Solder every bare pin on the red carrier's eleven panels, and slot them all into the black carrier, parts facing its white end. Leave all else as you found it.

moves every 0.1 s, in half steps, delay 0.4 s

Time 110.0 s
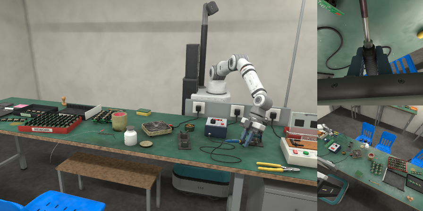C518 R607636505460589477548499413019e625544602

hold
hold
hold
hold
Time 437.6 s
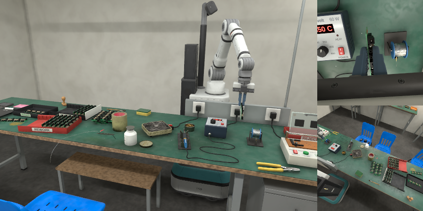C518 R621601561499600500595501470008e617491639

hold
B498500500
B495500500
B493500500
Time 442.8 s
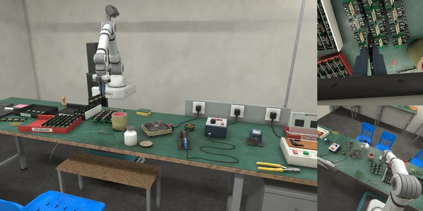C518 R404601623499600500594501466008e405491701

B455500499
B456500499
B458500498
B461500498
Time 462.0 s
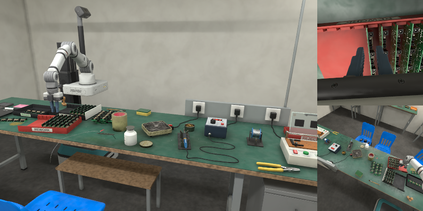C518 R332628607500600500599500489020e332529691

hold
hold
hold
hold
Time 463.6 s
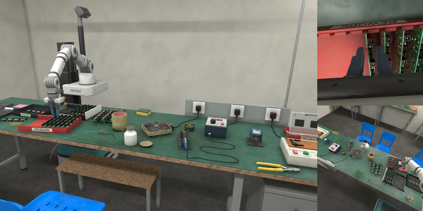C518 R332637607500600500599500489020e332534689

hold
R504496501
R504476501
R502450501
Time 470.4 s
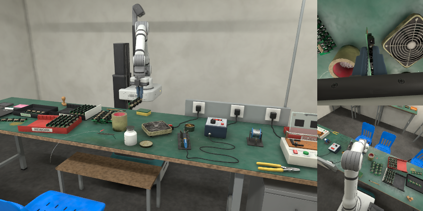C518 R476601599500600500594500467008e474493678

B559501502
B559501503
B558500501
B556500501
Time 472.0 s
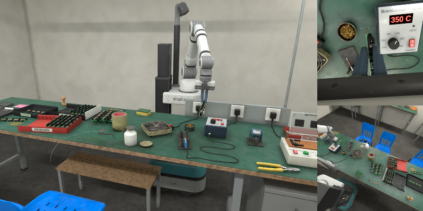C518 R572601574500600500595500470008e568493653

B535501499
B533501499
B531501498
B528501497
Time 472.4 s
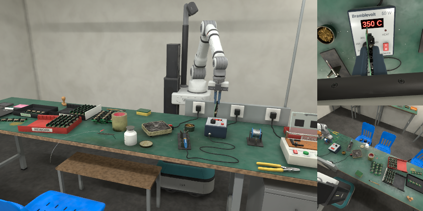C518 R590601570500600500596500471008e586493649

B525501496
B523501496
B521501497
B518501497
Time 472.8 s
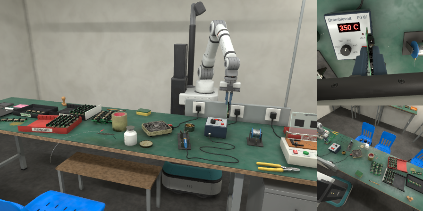C518 R605601567500600500596500471008e600493645

B515501497
B513501497
B510501497
B507501498
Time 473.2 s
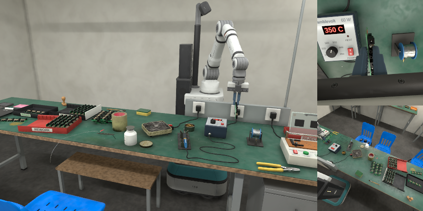C518 R615601564500600500596500471008e610493643

B504501498
hold
hold
hold
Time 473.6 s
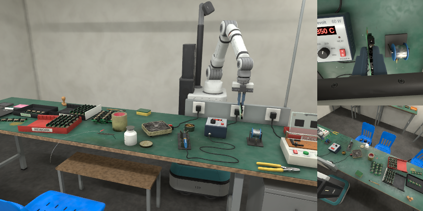C518 R620601563500600500596500471008e615493642

B500500500
hold
hold
hold
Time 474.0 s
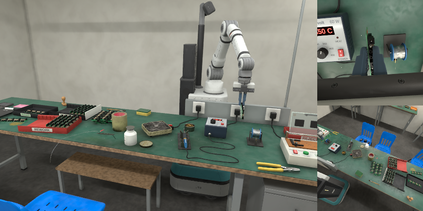C518 R621601563500600500596500471008e616493641

hold
hold
hold
hold
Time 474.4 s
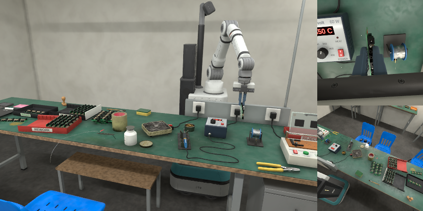C518 R621601563500600500596500471008e616493641

hold
hold
hold
hold
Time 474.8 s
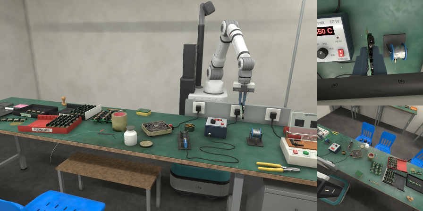C518 R621601563500600500596500471008e616493641

hold
hold
hold
hold
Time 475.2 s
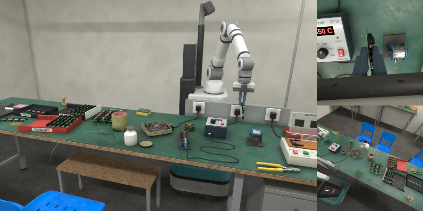C518 R621601563500600500596500471008e616493641

R504526495
R508554488
R511576482
R511584482498502499500
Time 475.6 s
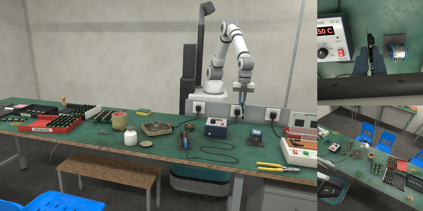C518 R621601563500600500596500471008e616493641

R511576484
R508556488
R504528493
hold
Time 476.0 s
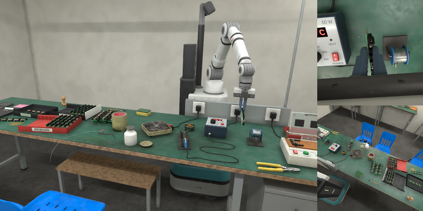C518 R623611560500600501596500471008e617498635

hold
hold
R500500500
hold
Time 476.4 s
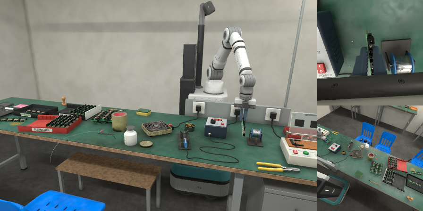C518 R624624558500600500596500471008e618504628

hold
hold
hold
hold
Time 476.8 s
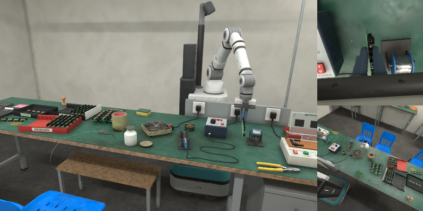C518 R624624558500600500596500471008e618504628

hold
hold
hold
hold
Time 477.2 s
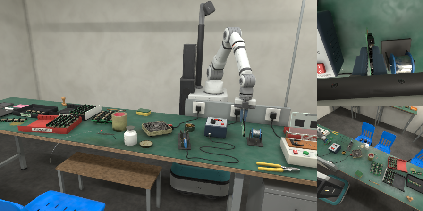C518 R624624558500600500596500471008e618504628

hold
hold
hold
hold
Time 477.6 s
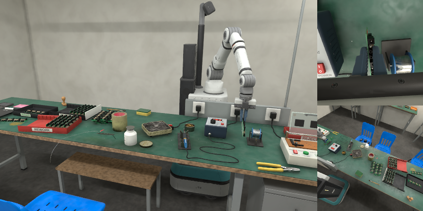C518 R624624558500600500596500471008e618504628

hold
hold
hold
hold
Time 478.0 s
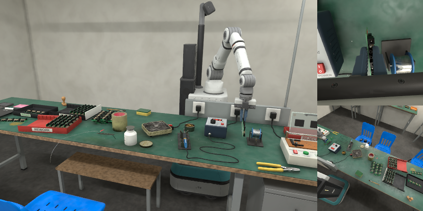C518 R624624558500600500596500471008e618504628

hold
R500500500501500502500
R502504499505500512500
R504510499508500523500
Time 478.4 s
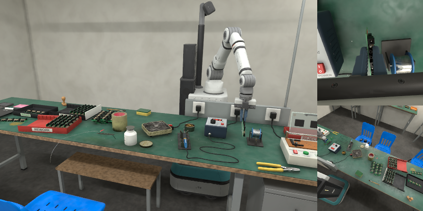C518 R624624558500600500596500471008e618504628

R506514500510500530500
R507514498510500532500
R505514497509500534500
R505512497509500534500
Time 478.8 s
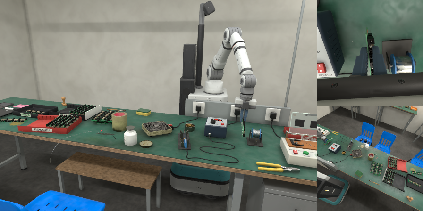C518 R624624558497600501596504471008e619505628

R506512500509500534500
R506512500510500532500
R507512498510500532500
R507514498510500532500
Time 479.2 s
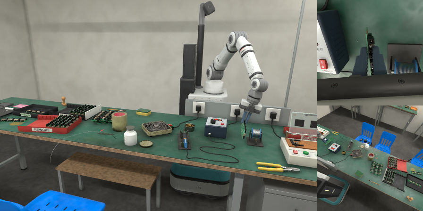C518 R625627557474596508592527472008e627511623

R513528497510500532500
R516538496509500529500
R514538495506500522500
R507528498503500511500
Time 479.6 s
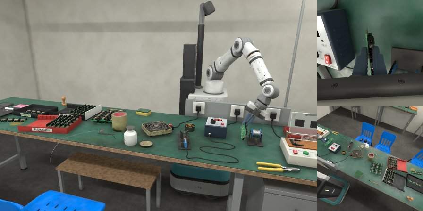C518 R627629557452586515582551474008e635520618

R502522501501500504500
R502518501
hold
R500502500500500500516
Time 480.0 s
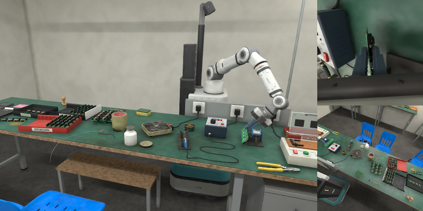C518 R630636556435573520570568478008e643534613

hold
hold
hold
R502496499
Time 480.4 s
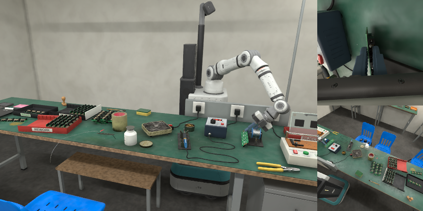C518 R630640556433572520568570478008e645538611

R516480494501500498500
R529460491499500496500
R523444492495500486500
R507436498492500475500
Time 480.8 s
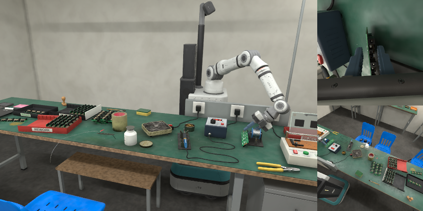C518 R630640556433572520568570478024e644538611

R490432499489500466500
R479436500487498463500
R454448494489496466500
R427460488487494472512
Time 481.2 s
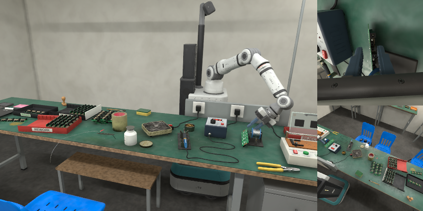C518 R634633555437575520572566478024e645534613

R405478482489492478500
R398492478490492485500
R395502475489490487500
R392502477489490487500
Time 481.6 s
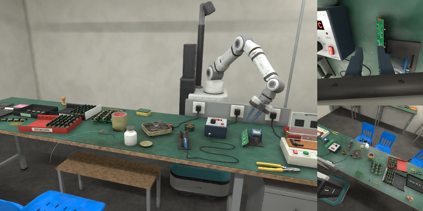C518 R629620554457590512586544474024e634515621

R392498478491490487500
R392498477491490489500
R392500477489490489500
R394502479489492489500
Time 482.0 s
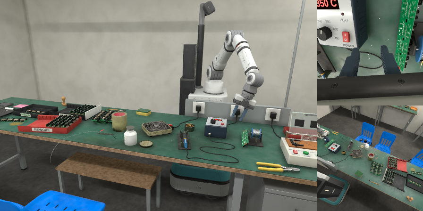C518 R609617549470595502593530477036e619508624

R394504479491492487500
R394506479491490489500
R394514479491490489500
R396524479491492489500
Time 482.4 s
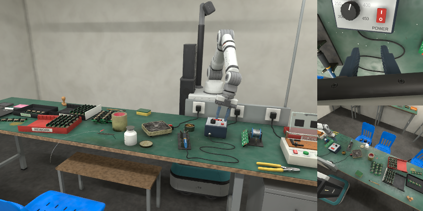C518 R586617544480598493597519482036e605508625

R400536479492494492500
R403542482494494492500
R419538484493494494500
R439530487495496495500
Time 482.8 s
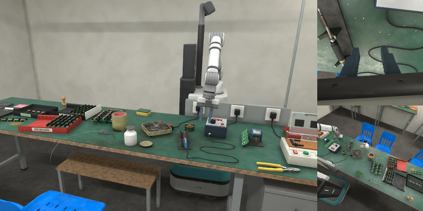C518 R563619540490598486599509488036e591513624

R469516493497498497500
hold
R498498499
R500498500
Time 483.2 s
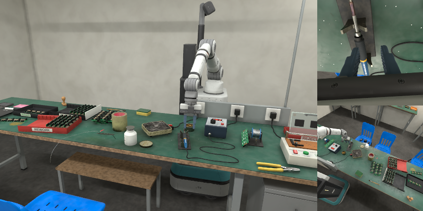C518 R543627535497598481600501493036e577524621

hold
hold
hold
hold
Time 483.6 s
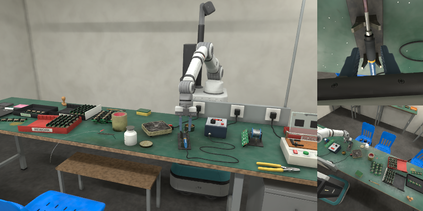C518 R539629534499598479600500494036e574527620

hold
hold
hold
hold
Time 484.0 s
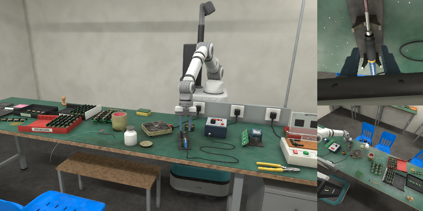C518 R539629534499598479600500493036e575527620

hold
hold
hold
hold
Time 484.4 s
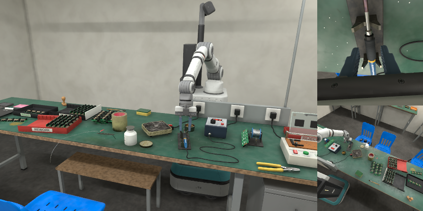C518 R539629534499598479600500493036e575527620

hold
hold
hold
hold
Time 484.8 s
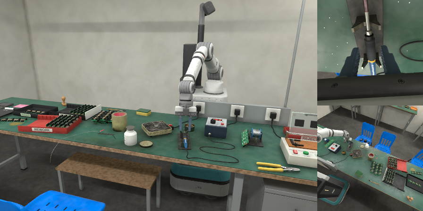C518 R539629534499598479600500493036e575527620

hold
hold
hold
hold
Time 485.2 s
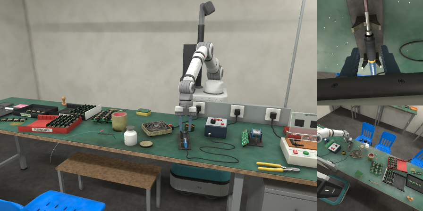C518 R539629534499598479600500493036e575527620

hold
hold
hold
hold
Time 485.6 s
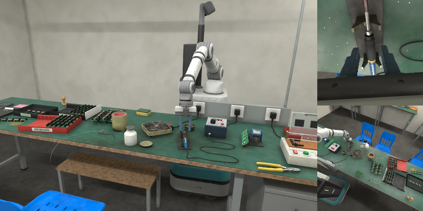C518 R539629534499598479600500493036e575527620

R501518496
R500538494
R500546492500498500500
R500540492
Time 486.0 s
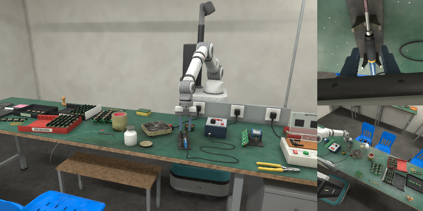C518 R539629534499598479600500493036e575527620

R500536494
R500532494
R499520496
hold
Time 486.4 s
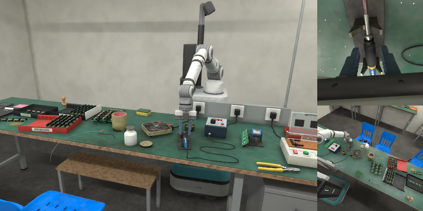C518 R539635533499598480600500494036e574531618

hold
R500498500500500500464
hold
hold
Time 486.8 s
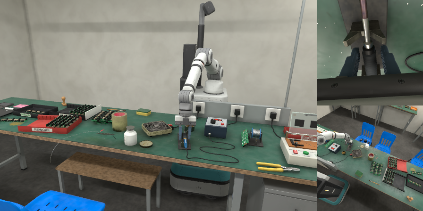C518 R539642532499598480600500494036e573536616

hold
hold
hold
hold
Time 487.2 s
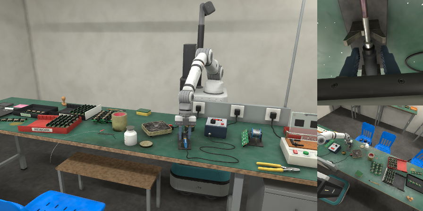C518 R539642532499598479600500494033e573536616

hold
hold
hold
hold
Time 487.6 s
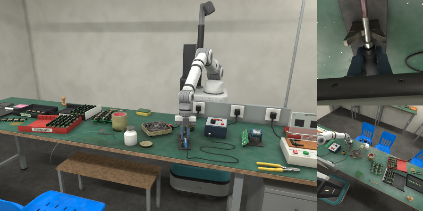C518 R539642532499598479600500494019e573536616

hold
hold
hold
hold
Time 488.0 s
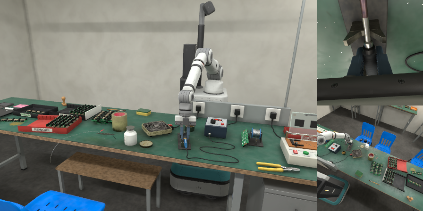C518 R539642532499598479600500494019e573536616

hold
hold
hold
hold
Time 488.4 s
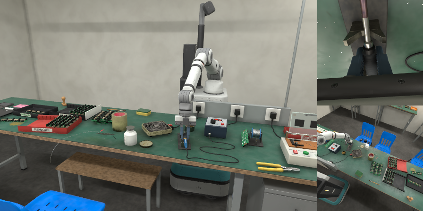C518 R539642532499598479600500494019e573536616

hold
hold
hold
hold
